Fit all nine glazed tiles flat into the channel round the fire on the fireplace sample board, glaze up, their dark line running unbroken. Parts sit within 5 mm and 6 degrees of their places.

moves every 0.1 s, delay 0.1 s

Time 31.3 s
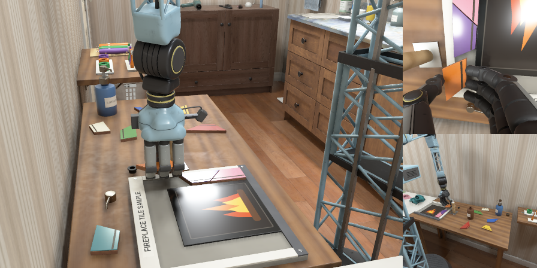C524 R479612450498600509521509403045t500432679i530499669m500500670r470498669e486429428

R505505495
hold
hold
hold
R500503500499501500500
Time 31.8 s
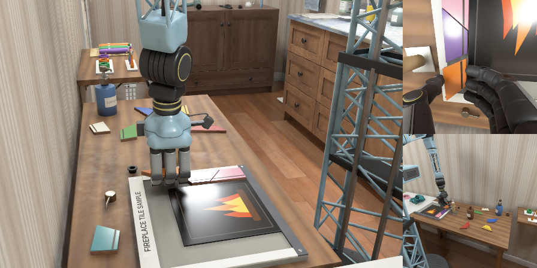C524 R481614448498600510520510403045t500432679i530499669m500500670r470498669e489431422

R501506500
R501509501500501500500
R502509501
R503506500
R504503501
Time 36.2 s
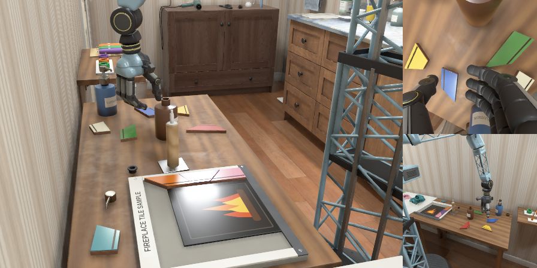C524 R449611569507600506423509437060t500418676i530502672m500502672r470501672e491439544

R496518529501506500500
R497514513501503501500
R499507503
hold
hold
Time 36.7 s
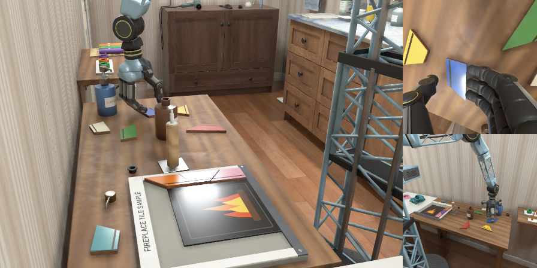C524 R448617577508600505419509441060t500418676i530502672m500502672r470501672e492447548

hold
hold
hold
R499504499
R499509498500499500500
R499513498
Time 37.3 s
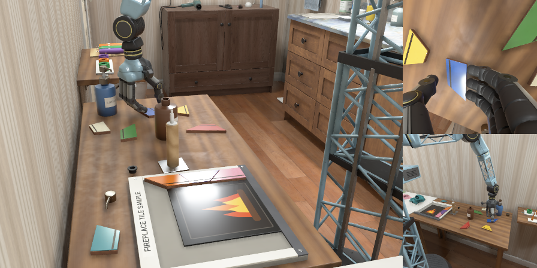C524 R448617577507600506420509441060t500418676i530502672m500502672r470501672e492447548

R500514499
R500512500
R500509500
R500505500
Rm500501501r500502501
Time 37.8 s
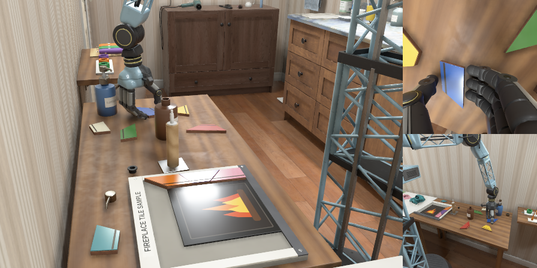C524 R447623576507600506420509441060t500418676i530501671m500501671r470501672e491452548

Ri500502502m500502502r500503502
Rr500504502
Rm500503502r500506503
Rt500517503m500502501r500503501
Ri500496497m500497497r500497497
Rt500517503m500496497r500495497
Rt500517502i500495496m500495496r500493496
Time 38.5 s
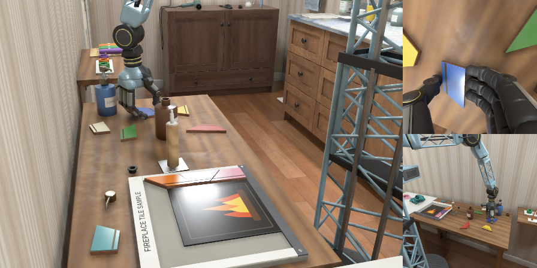C524 R447624576508600506420510441047t500429678i530500670m500500670r470500670e491453548

Rt500518501i500494496m500494496r500494496
Ri500494496m500494496
Ri500493496m500493496r500494496
hold
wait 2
R500493500
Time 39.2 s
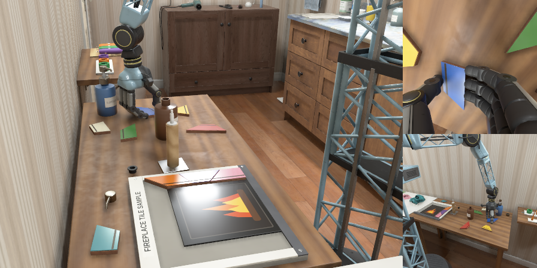C524 R447624576508599506420510441045t500430677i530498669m500498669r470498669e490453547

R500483498
R501468492
R503458483500501500500
R502453468500503500500
R503456454500504499500
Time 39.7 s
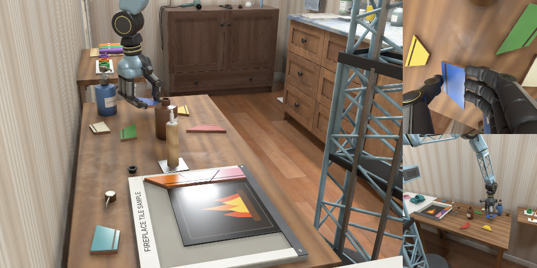C524 R448608570507600506419509442044t500431677i530498669m500498669r470498669e491437543

R503460445499505499500
R502462442500505499500
R500465441500505499500
R498470438500505499500
R498481436499505499500
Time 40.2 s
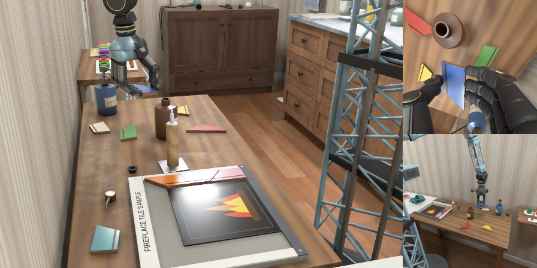C524 R448592545508600506415509448044t500431677i530498669m500498669r470498669e489419527

R498493434499505500500
R498504434500505500500
R498511434500505499500
R498515434500505499500
R500516434499505499500
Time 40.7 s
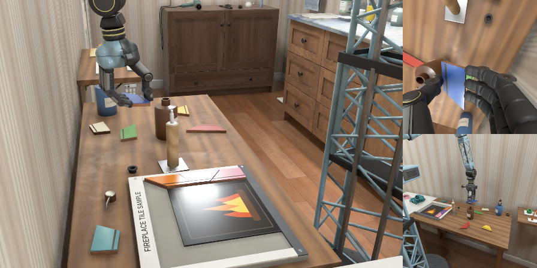C524 R446592509509600504410510457044t500431677i530498669m500498669r470498669e482415499

R503516434499505500500
R505516435500506500500
R509517436500506500500
R512517436500505500500
R517517438500505500500
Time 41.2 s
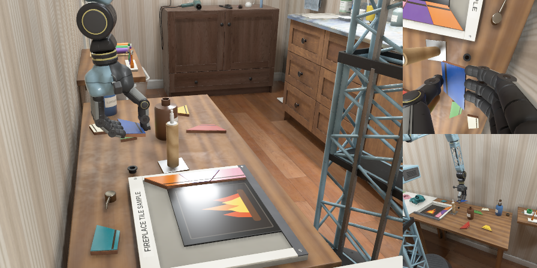C524 R449600477509600503406510466044t500431677i530498669m500498669r470498669e478421475

R521516439500505500500
R525516440500505500500
R529517443499505500500
R531518450499505500500
R529517458500504500500
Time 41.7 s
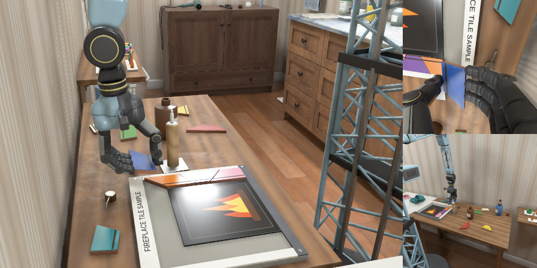C524 R459608450510600502404510474044t500431677i530498669m500498669r470498669e478426455

R522515471500503500500
R515512481
R506507493
R502502498
hold
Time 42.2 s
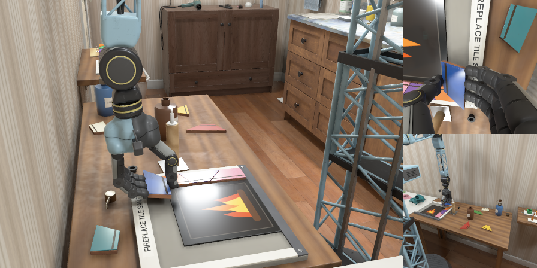C524 R467614439509600502403510477044t500431677i530498669m500498669r470498669e480431443

hold
hold
R500504500
R499508500
R499510500
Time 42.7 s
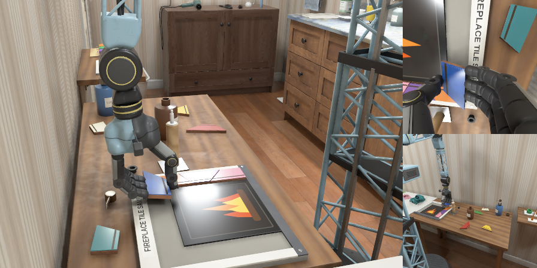C524 R467616439510600502403510477044t500431677i530498669m500498669r470498669e480433443

R499509501
R500506502
R500503504
R499501503
hold
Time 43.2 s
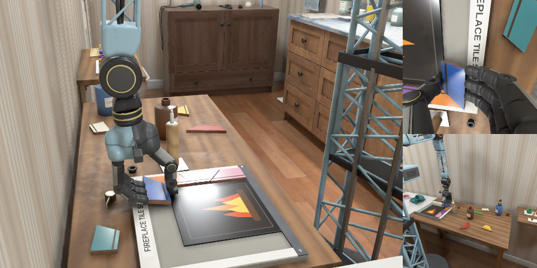C524 R467619440510600502403510477044t500431677i530498669m500498669r470498669e479436443

hold
hold
Rt500490498i500503503m500503503r500503503
Rt500486496i500504503m500504503r500504503
Rt500485496i500505503m500505503r500505503
Rt500489497i500503501m500503501r500503501
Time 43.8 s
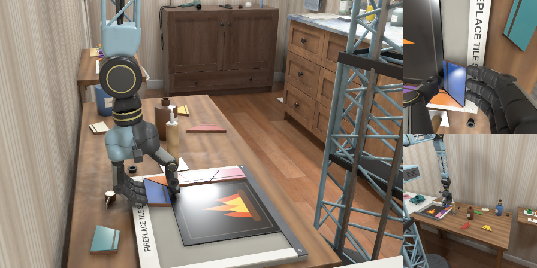C524 R467619440510600502403510477058t500420675i530501671m500501671r470502671e479436443

Rt500497500i500500501m500500501r500500501
Rt500500501i500499500
hold
Rt500502501
Rt500502501
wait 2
R499492503500502501500
R496484509500506501500
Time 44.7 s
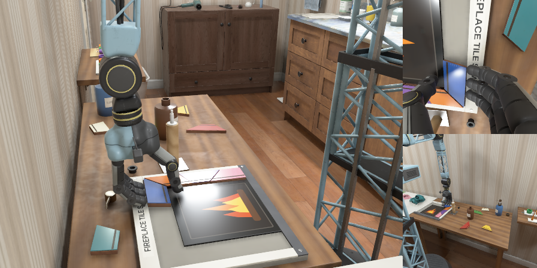C524 R467619440510600502403510477060t500419676i530502672m500502672r470502672e479435444

R489477525500516500500
R482477543500526500500
R479481559500535499500
R480485568500540499500
R483489572499542500500
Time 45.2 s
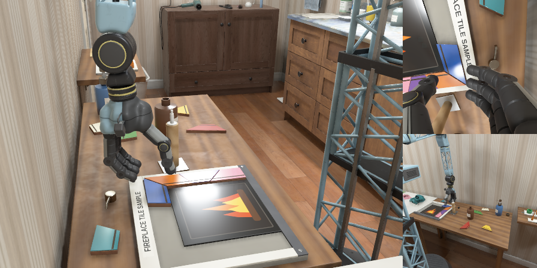C524 R460609458509600499402510516060t500419676i530502672m500502672r470502672e477426464

R485489573499543500500
R489489572500543500500
R490489571500543500500
R492490568500543500500
R492489568500543500500
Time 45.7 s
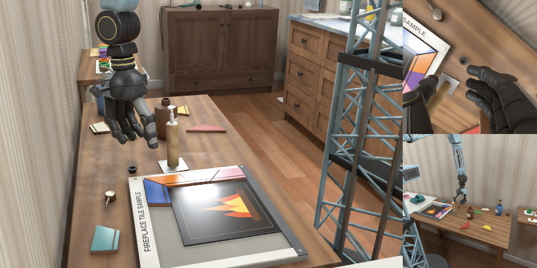C524 R454603494506600492439510579060t500419676i530502672m500502672r470502672e478422494

R492489564500542500500
R490490560500542500500
R488495556500542500500
R485501553501543500500
R480509548501543500500
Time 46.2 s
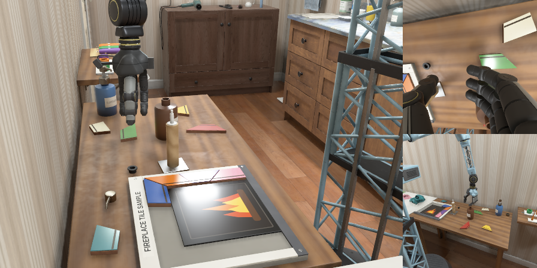C524 R450599524499599490509510599060t500419676i530502672m500502672r470502672e481422509

R474516542501542500500
R468520537500542500500
R463522531501541501500
R462524524501537501500
R465526516501531501500
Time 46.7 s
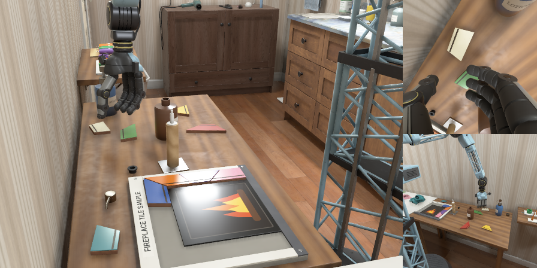C524 R437607543494600492568510572060t500419676i530502672m500502672r470502672e477435508

R474524509501521501500
R484520504501511501500
R494511501
hold
R500500500500500500500
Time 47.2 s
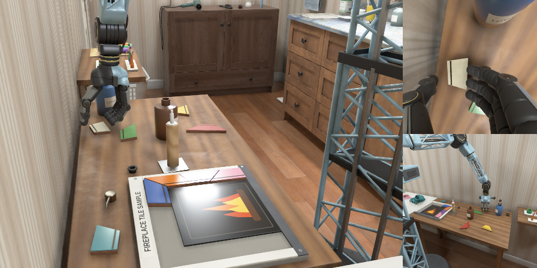C524 R426617548492600495588509546060t500419676i530502672m500502672r470502672e473451503

hold
R500500500500500500500
R500502500
R500505500
R500510500
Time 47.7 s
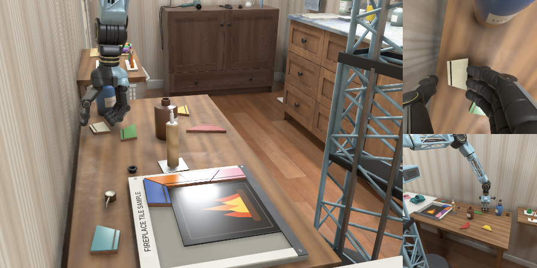C524 R426617548492600495588509546060t500419676i530502672m500502672r470502672e473451503

R499512500
R500512500
R500511500
R500507500
R500503500
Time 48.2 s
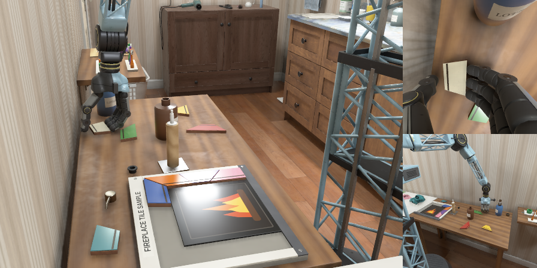C524 R426623548492600495588509546060t500419676i530502672m500502672r470502672e472457504

Ri500501501m500502501r500502501
R500502500m500503501
Ri500502502m500504502r500504502
Rt500510501m500503501r500503501
Rt500517503i500496497m500497497r500497497
Rt500517503m500496497r500496497
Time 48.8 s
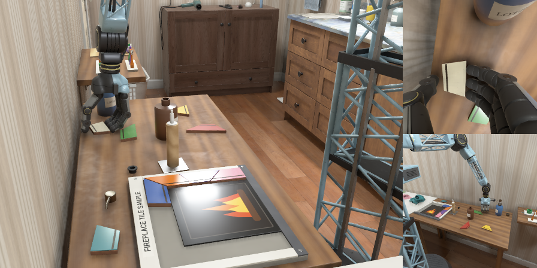C524 R426623549491600496588510546053t500425677i530501672m500501671r470501671e472457504

Rt500516502i500495496m500494496r500495496
Rt500517501i500495496r500496497
Rt500517501i500495496m500495497r500495496
Ri500494496m500494496r500494496
Ri500493496m500493496r500493496
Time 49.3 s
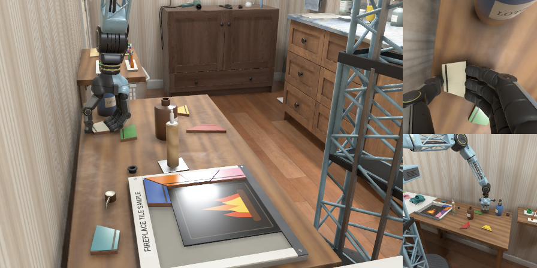C524 R426624548491599495588510546045t500431677i530499669m500499669r470499669e473457505

Rm500493496r500494497
Ri500493497r500494498
hold
hold
R500493500
R501484498500499500500
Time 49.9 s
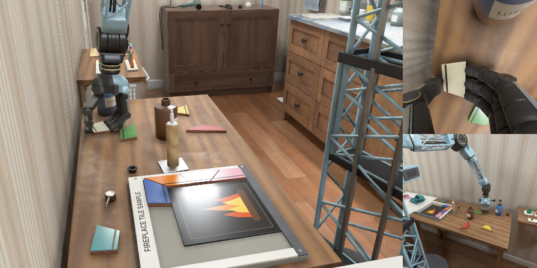C524 R426624549491599495588510546044t500431677i530498669m500499669r470499669e473457505

R503472493501495500500
R508466486500489500500
R512468474500478500500
R518476463500468499500
R521485454500462499500
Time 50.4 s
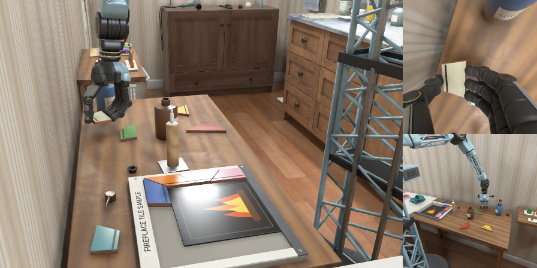C524 R428611543492599494580510559044t500431677i530498669m500499669r470499669e474443503

R521488450500460499500
R520491448500460500500
R519492446500460500500
R519495443500460499500
R519496441500459499500
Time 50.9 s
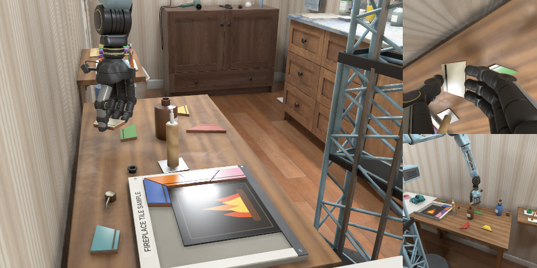C524 R438605519497600491525509596044t500431677i530498669m500499669r470499669e477430499

R519497439499459499500
R519498438499460500500
R519499436499460500500
R520501434500460499500
R522503433500460499500
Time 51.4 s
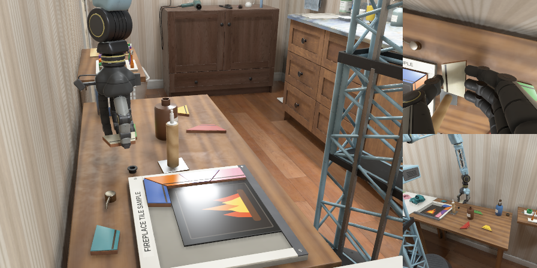C524 R448604485504600492450509586044t500431677i530498669m500499669r470499669e477424480

R523504431500460500500
R525506431500460500500
R526507430500460499500
R527509428500460499500
R528510429500461500500
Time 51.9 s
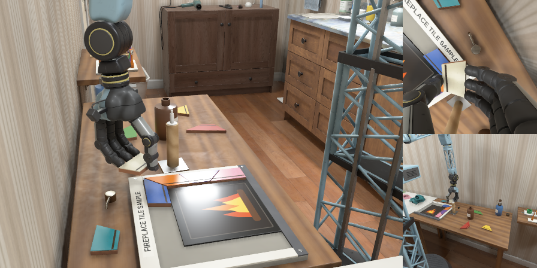C524 R459607450509600497406510533044t500431677i530498669m500499669r470499669e479426452

R528511436500464500500
R525513445500469500500
R518513461499478500500
R512511476499487500500
R505506490499494500500
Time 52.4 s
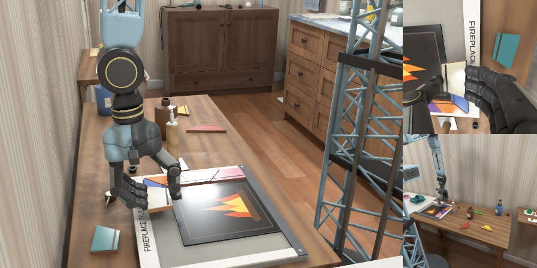C524 R470613423509600502402509481044t500431677i530498669m500499669r470499669e485431430

hold
R500500500500500500500
hold
hold
R499503500
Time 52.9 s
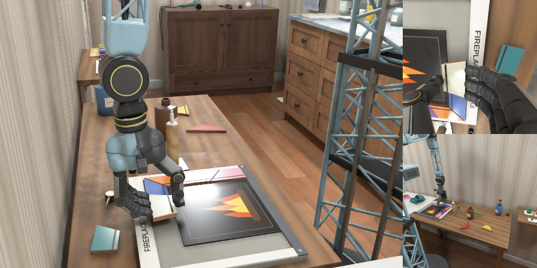C524 R471614421509600502403509478044t500431677i530498669m500499669r470499669e485432429

R499507499
R499510500
R499509501
R499506503
R499503504
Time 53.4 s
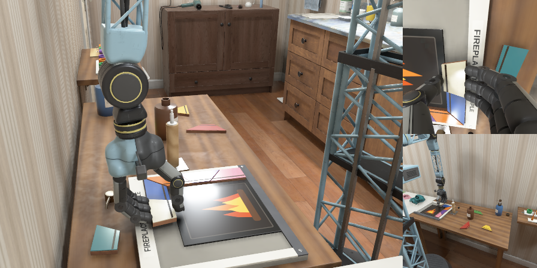C524 R471618421509600502403509478044t500431677i530498669m500499669r470499669e484436429

hold
R500500501
hold
hold
Rt500490498i500503503m500503503r500503503
Rt500486496i500504503m500504503r500504503
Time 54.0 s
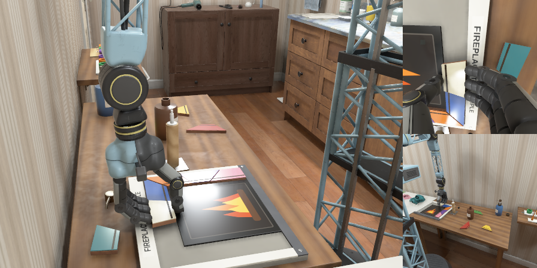C524 R471619422509600502403509478046t500430677i530499670m500499669r470499670e484436430

Rt500485496i500505503m500505503r500505503
R500500500i500502501m500502501r500502501
Rt500497500
Rt500500502m500499500r500499500
Rt500501502
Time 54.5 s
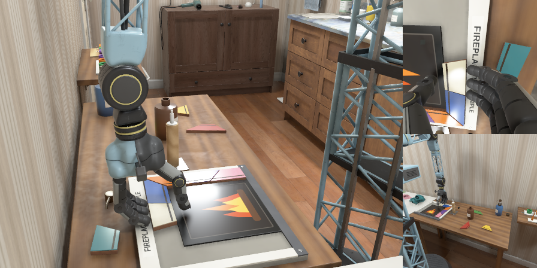C524 R471619422509600502403509478063t500417674i530502672m500503672r470503672e484436430

Rt500501501
Rt500502501
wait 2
R499492502t500501500
R498484506
R494473517
R490466528
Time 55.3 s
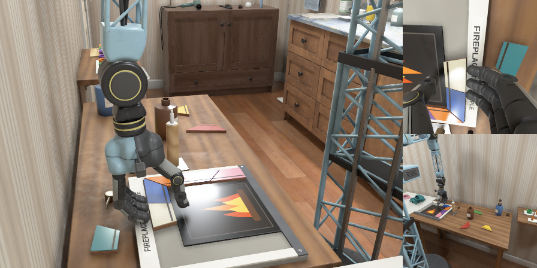C524 R470616423509600502403509478060t500419676i530502672m500502672r470502672e484433431

R485463541
R482465550
R480467556
R480467557
R479466556
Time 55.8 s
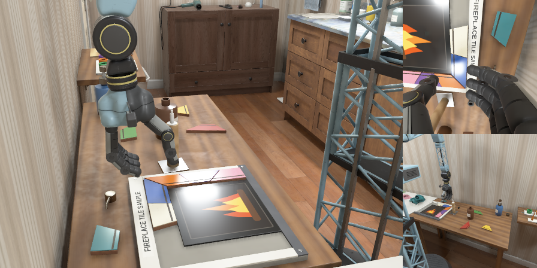C524 R464599443509600502403509478059t500419676i530502672m500502672r470502672e483417449

R480467556
R479472557501501500500
R479479559
R478495560
R479511560
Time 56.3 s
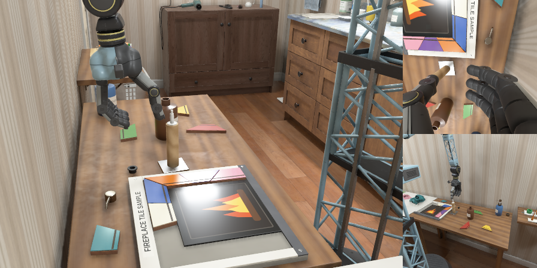C524 R454584472509600502403509479059t500419676i530502672m500502672r470502672e485406472

R479525559
R479530557
R480532556
R480532556
R480533556
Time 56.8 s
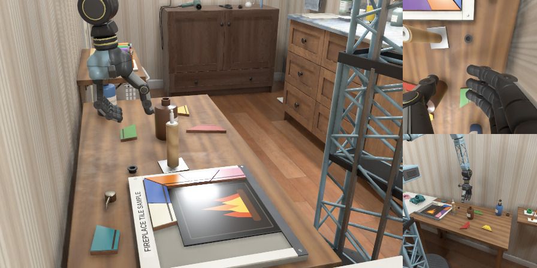C524 R443596504510600502403510479059t500419676i530502672m500502672r470502672e479422498

R481533555500501501500
R483533548
R486532539
R491528525
R495521514
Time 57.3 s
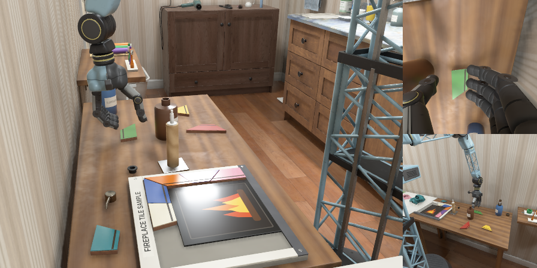C524 R435613528510600501403510480059t500419676i530502672m500502672r470502672e477441514

R498511505
hold
hold
hold
hold
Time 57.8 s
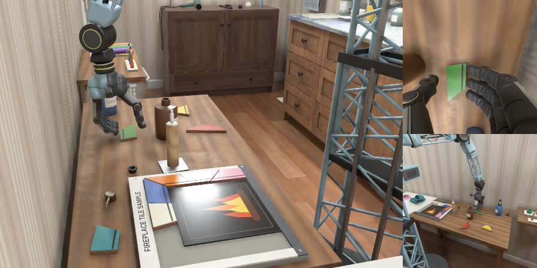C524 R434617531509600502402509480059t500419676i530502672m500502672r470502672e477444515

R499504499
R499508498
R499512498
R499512499
R500512500
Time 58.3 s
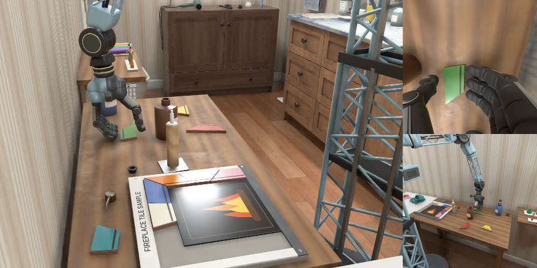C524 R434621530509600502402509480059t500419676i530502672m500502672r470502672e476448515

R501510500
R500505500
hold
Ri500501501m500501501r500502501
Ri500501502m500501502r500503502
Rr500504502
Rt500516503i500501501m500501501r500502501
Rt500517503i500497497m500497497r500497497
